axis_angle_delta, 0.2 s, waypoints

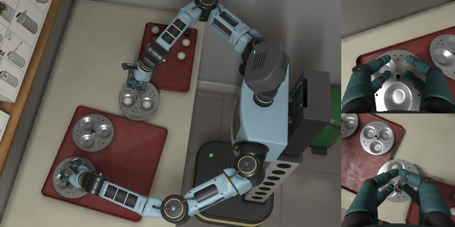R 534 -112 946, 40 12 -91, 29 -96 1, 0, tips 19 -6 130, 19 7 130, -19 17 131, -19 -16 131. L 730 248 817, 65 -36 -67, -48 -88 0, 28, tips 19 22 131, 19 -22 131, -19 -23 131, -19 23 131. Base. Camera 305 699 2390, 4 -44 -90, -99 -14 3

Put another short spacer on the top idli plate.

right position: -1.0 -0.1 -6.0; rotation: 0.31 -0.95 0.01 19.3; thumb: 0.0 0.3 0.0; index: 0.0 -0.5 -0.1; middle: 0.0 -0.4 -0.1; ring: 0.0 0.4 -0.1
left position: -0.1 0.0 0.0; rotation: 0.89 -0.31 0.33 0.1; thumb: 0.0 0.0 -0.1; index: 0.0 0.0 -0.1; middle: 0.0 0.0 0.1; ring: 0.0 0.0 0.0
base: 0.1 0.0 0.0
